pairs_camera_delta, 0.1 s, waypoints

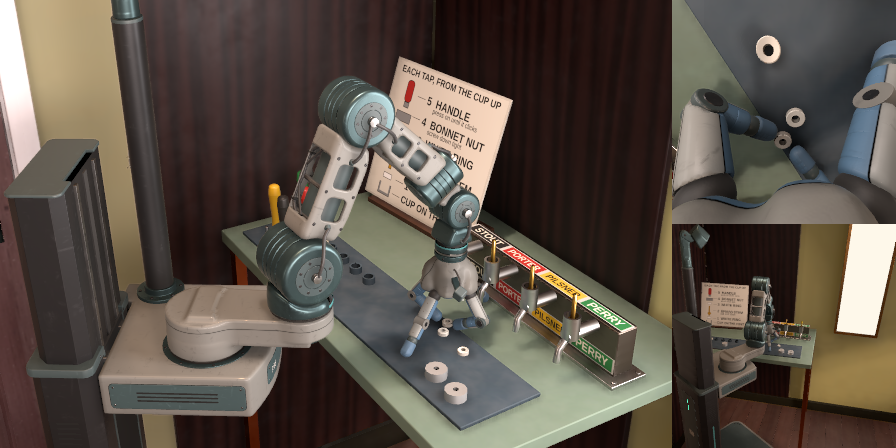R 208 200 1795, 0 90 44, -76 -29 59, 27, tips 0 -23 128, 126 0 136, 0 23 127, -125 0 137. Base. Camera 1011, -2 -89 -46

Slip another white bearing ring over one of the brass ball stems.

position x=+1 y=+3 z=+2 rotation rx=-0.2 ry=-0.1 rz=+0.2 grip=-5 thumb thumb_x=+0 thumb_y=+5 thumb_z=+0 index index_x=-1 index_y=+0 index_z=+1 middle middle_x=+0 middle_y=-5 middle_z=+0 ring ring_x=+1 ring_y=+0 ring_z=+1
